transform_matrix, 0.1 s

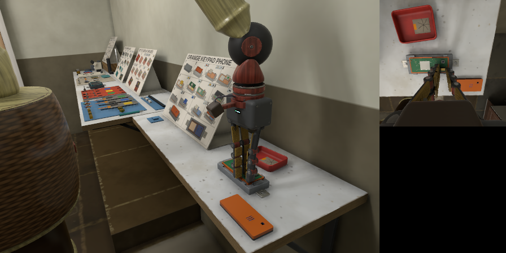R 475 -460 805, 0 0 -100, -19 -98 0, 17. Base. Camera 90 -770 1112, 55 75 -36, 79 -61 -6
matrix: 0.983 -0.186 0.003 0.475 -0.186 -0.983 -0.002 -0.460 0.003 0.001 -1.000 0.805; gripper: 0.017
base: 0.000 0.000 0.000

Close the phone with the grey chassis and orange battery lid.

matrix: 0.983 -0.186 0.003 0.476 -0.186 -0.983 -0.002 -0.458 0.003 0.001 -1.000 0.805
